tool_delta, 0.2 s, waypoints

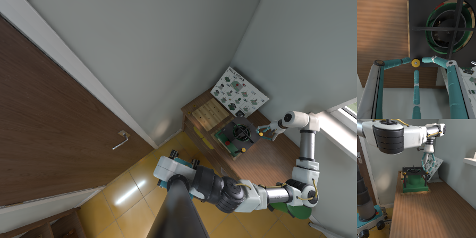R 609 924 251, 0 100 0, -14 0 99, 38, tips 0 -26 199, 22 12 199, -22 13 200. Base. Camera 1137, -1 93 37, 100 1 0

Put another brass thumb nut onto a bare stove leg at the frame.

R573551470500500471502t500499500i501501500m499501500 B500499500
